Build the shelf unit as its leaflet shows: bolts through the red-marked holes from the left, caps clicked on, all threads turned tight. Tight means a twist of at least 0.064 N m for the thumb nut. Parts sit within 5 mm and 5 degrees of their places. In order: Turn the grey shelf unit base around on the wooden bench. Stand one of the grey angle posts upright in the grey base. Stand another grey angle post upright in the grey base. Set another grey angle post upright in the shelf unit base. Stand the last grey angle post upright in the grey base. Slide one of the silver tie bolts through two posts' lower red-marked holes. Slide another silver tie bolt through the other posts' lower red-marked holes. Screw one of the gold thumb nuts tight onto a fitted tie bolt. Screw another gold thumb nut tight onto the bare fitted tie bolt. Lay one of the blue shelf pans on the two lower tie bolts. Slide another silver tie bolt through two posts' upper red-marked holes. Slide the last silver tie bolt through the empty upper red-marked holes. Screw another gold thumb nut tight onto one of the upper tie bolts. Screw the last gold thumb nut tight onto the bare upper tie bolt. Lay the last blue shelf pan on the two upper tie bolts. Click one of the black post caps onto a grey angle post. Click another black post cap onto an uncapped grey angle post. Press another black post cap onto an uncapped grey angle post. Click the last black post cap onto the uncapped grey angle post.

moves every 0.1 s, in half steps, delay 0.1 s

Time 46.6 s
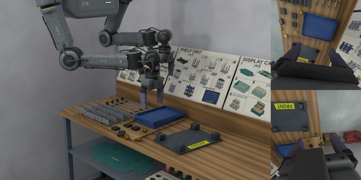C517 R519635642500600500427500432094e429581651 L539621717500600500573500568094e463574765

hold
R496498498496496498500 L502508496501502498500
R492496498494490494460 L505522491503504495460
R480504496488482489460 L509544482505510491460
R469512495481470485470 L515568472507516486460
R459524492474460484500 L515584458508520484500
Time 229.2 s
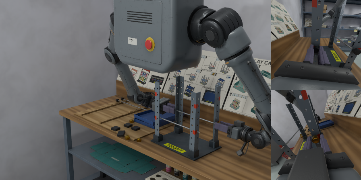C517 R594657635434500575575502566031e615605529 L552656684565501424424503435019e475583699

R500500500572500420500 L500500500430498581500
R500500500572500420500 L500500500430498581500
R500500500571500417500 L500500500430500581500
R501500498571500417500 L499500502430500581500
R500500500572500420500 L500500500430500581500
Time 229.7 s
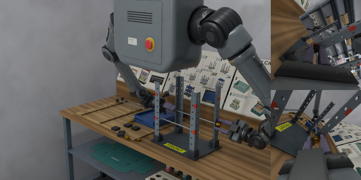C517 R594657635434500575539415535031e621601527 L552656684565501424460415465019e473581700

R500500500572500420500 L500500500430500581500
R500500500572500420500 L500500500430500581500
R500500500557500435488 L500500500443500565500
R500500500528500468500 L500500500472500532500
hold
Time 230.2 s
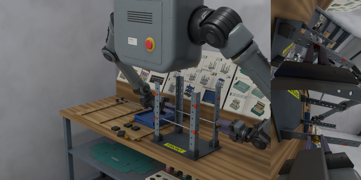C517 R594657635434500575469409473031e626597527 L552657684565500424531408526019e473582700

hold
hold
R500500500
R500500500484500517494 L500500500515500485500
R500500500456500549500 L500500500543500453500
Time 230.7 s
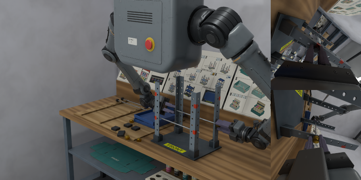C517 R594657635434500575468410472024e626597527 L552656684565500424532409527019e473582700

R500500500435500572500 L500500500563500427500
R499500502429502578500 L500500500570500419500
R500500500428502580500 L500500500570500419500
R500500500428500580500 L500500500570502419500
R500502500428500580500 L500500500570502419500
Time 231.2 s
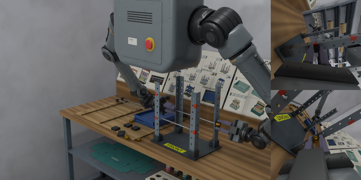C517 R594656635434500575542417537024e621601527 L552657684566501424458417463019e473581700

R500502500428500580500 L500500500570500419500
R500502500428500580500 L500500500570500419500
R500502500428500580500 L500500500570500419500
R500502500428500580500 L500500500571500417500e506508497
R500504500428500582500 L500500500570500419500
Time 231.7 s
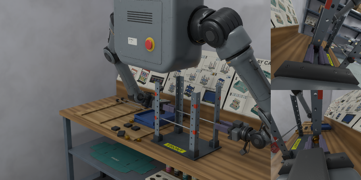C517 R594656635434500575575506566024e615605529 L552656684566500425425507435019e475584699

R500504500428500582500 L500500500570500419500
R500504500428500580500 L500500500570500419500
R500502500442500562500 L500500500557500435500
R500502500472500532500 L500500500528500468500
hold
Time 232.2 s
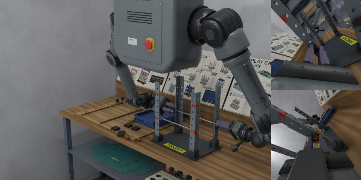C517 R594657635434500575549576543024e610608531 L552656684566500424451576458019e478587697

hold
hold
R500502500499500497510
R500502500499500497507
hold
hold
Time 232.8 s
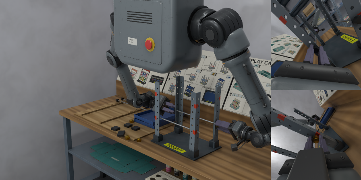C517 R594657635434500575548577542024e610609531 L552656684566500424452577458019e478588697

hold
hold
R502498501516500483500 L500500500487500516500
R500498500544498451500 L500500500459500548500
R500500500563498427500 L500500500437500573500
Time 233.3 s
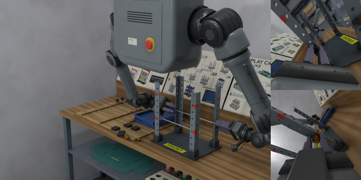C517 R594657635434500575556567549031e612608531 L552656684566500425444568452019e477586698

R500500500571500422500 L500500500430500581500
R500500500572500420500 L500500500430500581500
R500500500570500419500 L500500500430500581500
R500500500572500420500 L500500500430500581500
R500500500572500418500 L500500500430500581500
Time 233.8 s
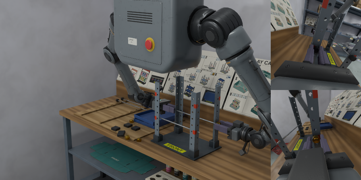C517 R594657636434500575574482565031e616604528 L552656684566501424426482435019e474583700

R500500500572500418500 L500500500430500581500
R501500498572500420500 L500500500430500581500
R501500498570500419500 L500500500430500581500
R498500499570500419500 L500500500430500581500
R500500500572500420500 L500500500430500581500
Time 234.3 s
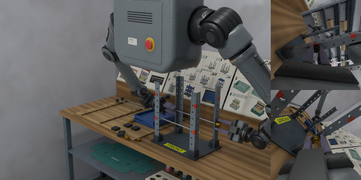C517 R594657635433501575517403516031e623599527 L552657684565501424482403484019e473581700

R500500500572500420500 L500500500430500581500
R500500500557500435488 L500500500445500566500
R500500500528500468500 L500500500472500532500
hold
hold
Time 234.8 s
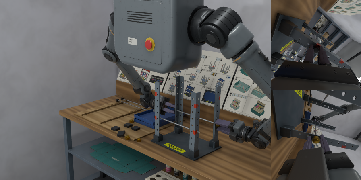C517 R594657635434501575466411470031e626596527 L552657684565500424534410529019e473582700

hold
R500500500
R500500500486500518500 L500500500516500483500
R500500500458500550494 L500500500544500451500
R500500500437500573500 L500500500563500427500
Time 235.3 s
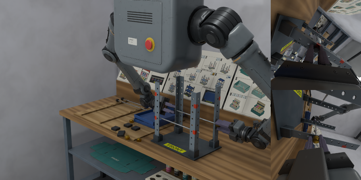C517 R594657635434500575476405479024e625597527 L552657684565501424524405520019e473581700

R500500500429500578500 L500500500569500421500
R500500500428500580500 L500500500570500419500
R499502502428502580500 L500500500570500419500
R500502500428502580500 L498500499570500419500
R500502500428500580500e474520507 L501500498570500419500
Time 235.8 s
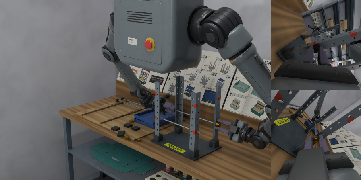C517 R594656636434500575548423542024e619602527 L552657684566500425452424457019e473582700

R502502501428500580500 L500500500570502419500
R500504500428500580500 L500500500572502420500
R500504500428500580500 L501500498570500419500
R500504500426500581500 L500500500570500419500e510512494
R500504500426500581500 L501500498570500419500
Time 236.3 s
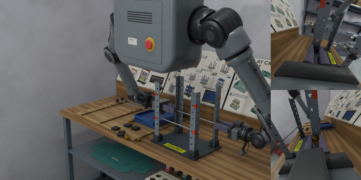C517 R594656636434499575575505566024e614606529 L552656684566501425425506435019e475584699

R499502502428500580500 L500500500570500419500
R500502500443500565500 L500500500557500435500
R500502500472500532500 L501500498528500468500
hold
hold
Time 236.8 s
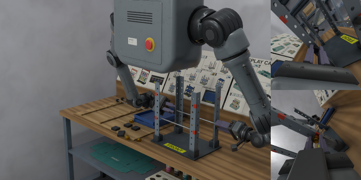C517 R594657636434500575548577542024e609609532 L552656684566501425452577458019e478588697

R500502500501500498510
R500502500501500498507
hold
hold
R501498503505500496500 L500500500498500504500
R501498503528500468500 L500500500472500531500
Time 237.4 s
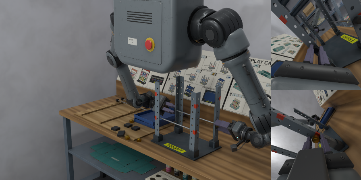C517 R594657636434500575548577542031e609609532 L552656684566500425452577458019e478588697

R500500500554500436500 L500500500444500563500
R501500498568498423500 L500500500432500577500
R501500498572500420500 L500500500430500581500
R500500500572500418500 L500500500430500581500
R498502499570500419500 L500500500430500581500
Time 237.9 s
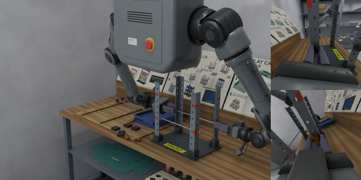C517 R594657636434500575574513565031e614606530 L552656684566500425425513435019e476584699

R502500501570500419500 L500500500430500581500
R500498500572500420500 L500500500430500581500
R500500500572500418500 L500500500430500581500
R500500500572500420500 L500500500430500581500
R501500498570500419500 L500500500430500581500
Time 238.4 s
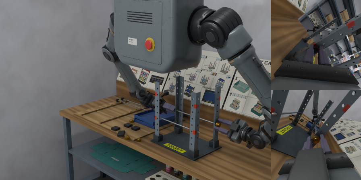C517 R594657636434500575546421541031e620602528 L552657684565501424454421459019e473581700

R498500499570500419500 L500500500430500581500
R500500500572500420500 L500500500430500581500
R500500500570500424488 L500500500434500578500
R501500498544500451500 L500500500458500550500
L500500500484500517500
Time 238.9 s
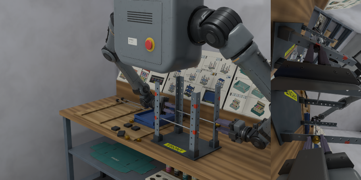C517 R594657636433500575469409473031e626597527 L552656684565501424531409526019e473581700

R500502500501500498500
hold
hold
R500500500495500504494 L500500500505500496500
R500500500472500531500 L500500500528500468500
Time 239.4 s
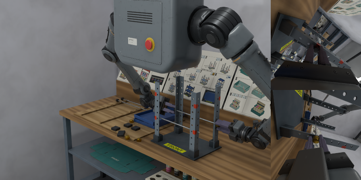C517 R594657636433500575466411470024e626597527 L552657684565501424534410529019e473582700

R500500500444502563500 L500500500554500436500
R500500500432502577500 L500500500568500423500
R500500500428500580500 L500500500570500419500
R499500502428500580500 L500500500570500419500
R500502500428500580500 L500500500570500419500
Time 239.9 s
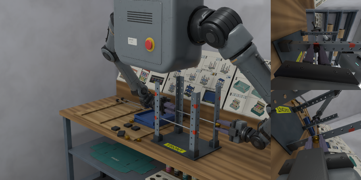C517 R594656636434500575528407525024e621601527 L552657684566500425472407475019e473581700

R500502500428500580500 L500500500570502419500
R500502500428500580500 L500500500572500420500
R500500500428500582500 L500500500571500417500
R500500500428500582500 L500500500571500417500e507510495
R500500500428500582500 L501500498571500417500
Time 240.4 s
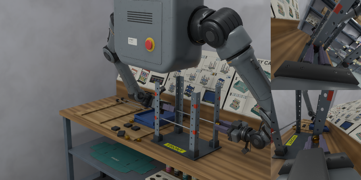C517 R594657636434500575574485565024e615605528 L552657684565501424425485435020e475583699

R499500502428500582500 L500500500571500417500
R499500502428500582495 L501500498570502419500
R500500500431500579500 L501500498568500423500
R500500500458500550504 L501500498542500450500
R499500502485500519500 L500500500515500481500
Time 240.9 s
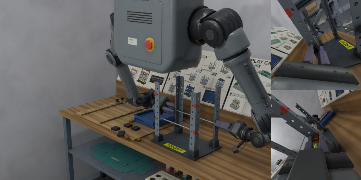C517 R594657636434501575555569547024e610608531 L552656684566501425445570453020e478587697

R499500502495498504504
hold
R500500500500500500500 L501500498
hold
hold
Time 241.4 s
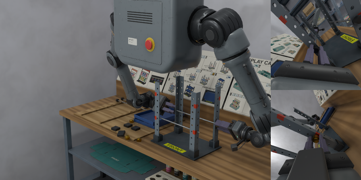C517 R594657636434500575548577542024e610609532 L552656685566501425451577458019e478588696

hold
R499500502500500500514 L501500498500500500515
hold
R500500500 L500500500
hold
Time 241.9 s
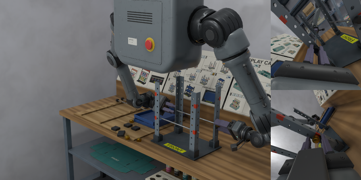C517 R594657636434500575548577542038e610609532 L552656684566501425451577458019e479588697

hold
hold
R505500496 L495500504
R511500488 L489500512
R519500476 L481500524
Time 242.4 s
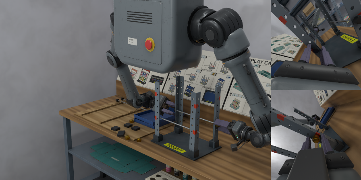C517 R594657636434500575548577542038e610609532 L552656685566501425451577458034e478588696

R530500464 L471500534
R533500463 L467500537
R527500471 L475500530
R517500482 L485500519
hold
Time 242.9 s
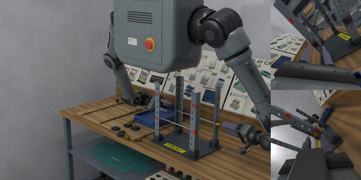C517 R601657627434501575548577542038e614606528 L545656693566501425451577458034e475590694

hold
L500500500
hold
R500492500501500498500 L501492498
R502476501502500492500 L501478494e487472520
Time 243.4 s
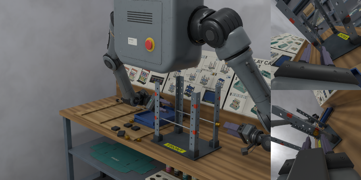C517 R602656627434500575548577542038e615605528 L544656694566501425451577458034e475590694

R509456509504500484500 L500466491502502501500
R517430520506500476500 L499462493
R531412532508498468503 L501470494499500502500
R542410540509496462500e527482501 L500486496
R550412551511496458500
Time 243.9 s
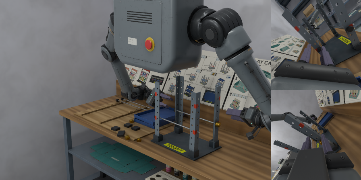C517 R607639632434511575563562546038e615604520 L544648692565502424450576459034e472581700

R551416558510494455500
R555420563511490454500 L500500500
R559426565511488449500
R557432568512486447500
R551442566511484445500
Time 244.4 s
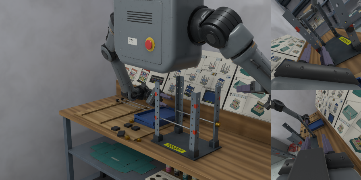C517 R624615651439535571579518559041e633590536 L544648692565501424450576459034e471581700

R548452564509482444500
R542464558508478446500
R531476553508476446500e537424563
R521488545507474445500e528426553
R517500536503472447500
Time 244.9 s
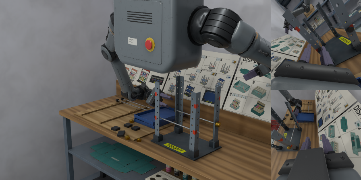C517 R634607666450560562561474575041e643570554 L544648692565501424450576459034e471581700

R507510529503472452500
R500514521501476460500
R496514512499482472500
R497508505499488484500
R497504501
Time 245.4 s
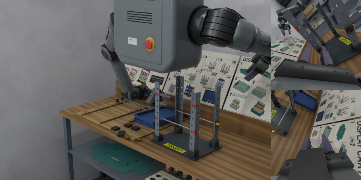C517 R635609671459574554534458584041e644562563 L544648692565501424450576459034e471581700

hold
hold
hold
B499502500
B498506498
B496512496
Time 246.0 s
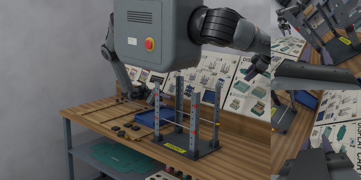C517 R634609671460574554533457584041e643562564 L543648692565501424450576459034e471581701

B493520495
B490527493
B487533491
B486538490
B484544489
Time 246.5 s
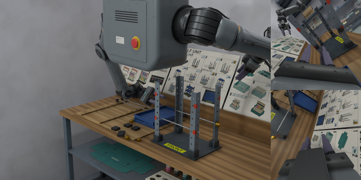C517 R624609676461574555535457583041e632562567 L534648699563501422449576460034e463581708

B482549487
B481554485
B480558484
B478560484
B477563484
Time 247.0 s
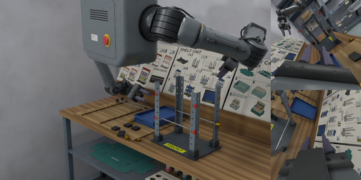C517 R603609687464574557540457581041e606562577 L514648715559501419447576463034e445581727

B477565483
B477565482
B477565482
B477565483
B477564483
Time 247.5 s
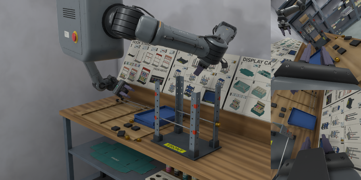C517 R577609702468574559545457578041e574562592 L491648736553501415445576467034e423581752

B478562484
B479559484
B480556485
B482552486
B483547488
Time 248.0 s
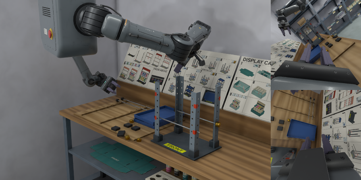C517 R555609717472574561550457575041e544562608 L471648756548501412443576470034e403581777

B485541489
B487535490
B489530492
B491524494
B494516496
